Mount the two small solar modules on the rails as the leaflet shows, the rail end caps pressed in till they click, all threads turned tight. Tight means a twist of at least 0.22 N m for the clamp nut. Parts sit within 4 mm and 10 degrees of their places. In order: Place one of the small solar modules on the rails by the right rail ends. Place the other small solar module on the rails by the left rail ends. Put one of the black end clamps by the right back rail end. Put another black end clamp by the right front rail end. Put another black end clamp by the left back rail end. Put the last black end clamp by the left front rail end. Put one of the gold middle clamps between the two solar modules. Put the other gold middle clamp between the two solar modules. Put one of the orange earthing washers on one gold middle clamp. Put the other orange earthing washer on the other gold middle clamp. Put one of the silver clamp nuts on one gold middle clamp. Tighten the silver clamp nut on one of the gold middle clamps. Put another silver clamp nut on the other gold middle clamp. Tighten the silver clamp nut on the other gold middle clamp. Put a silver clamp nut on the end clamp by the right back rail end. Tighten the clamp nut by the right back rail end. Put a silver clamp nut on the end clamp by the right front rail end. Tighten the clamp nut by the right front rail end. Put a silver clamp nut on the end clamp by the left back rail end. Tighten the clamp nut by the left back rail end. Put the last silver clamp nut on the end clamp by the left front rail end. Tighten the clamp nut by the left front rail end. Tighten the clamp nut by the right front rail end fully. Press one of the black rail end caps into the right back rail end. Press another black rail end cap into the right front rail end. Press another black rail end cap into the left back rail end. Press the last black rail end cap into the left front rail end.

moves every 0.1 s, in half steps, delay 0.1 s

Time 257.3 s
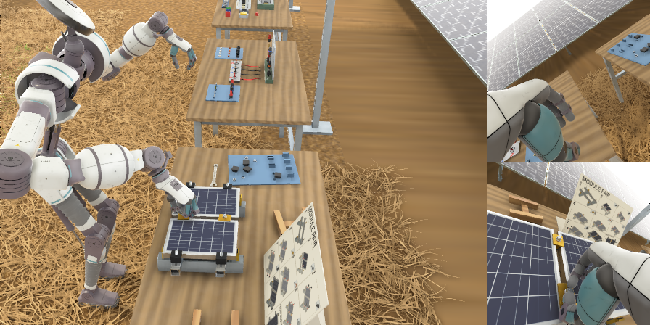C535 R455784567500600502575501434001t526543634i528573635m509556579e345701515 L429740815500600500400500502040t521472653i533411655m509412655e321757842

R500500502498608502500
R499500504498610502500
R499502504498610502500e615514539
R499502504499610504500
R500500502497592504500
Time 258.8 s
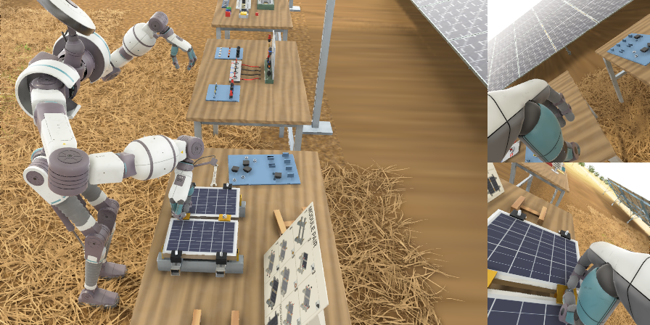C535 R455784568500600500469500405001t526542634i527572635m509556579e378706525 L430740815500600500400500503040t521472653i533411655m509412655e321757842

R499498496500394498500t500498500i500502500
R498500498500390498500t500498500i500503500e395478463
R500500498500388498500t500498500
R502498498500388498500
R500500498500392498500t499499500m500499506
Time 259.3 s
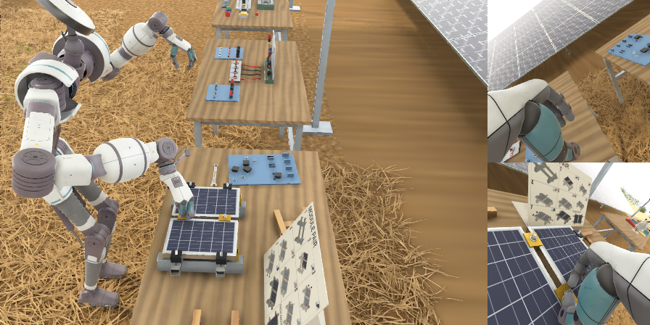C535 R455783567498600499567501426006t526540634i527576635m509556579e350701516 L429740815500600500400500503040t521472653i533411655m509412655e321757842

R500498498503398496500i499500500m500500507
R500498498503408496500m500500507
R500498498502420498500m500500507
R502500498504426499500m500500506
R504500501504432499500m500500503
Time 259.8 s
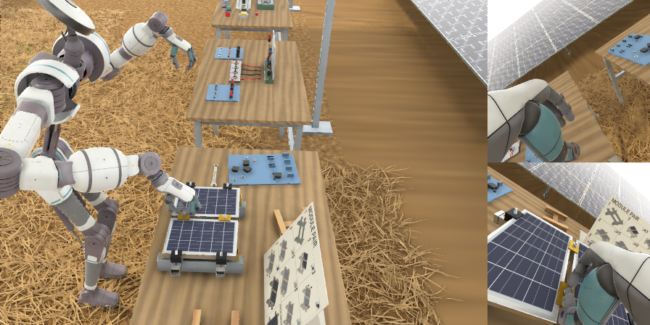C535 R455783567499600499600501497006t525539634i526576635m509555590e332699513 L429740815500600500400500503040t521472653i533411655m509412655e321757842

R504500499502436498500m500500502
R502500500502440500500m500500502
R502498500502442500500
R502498500502440500500t499501499
R504500501502440500500
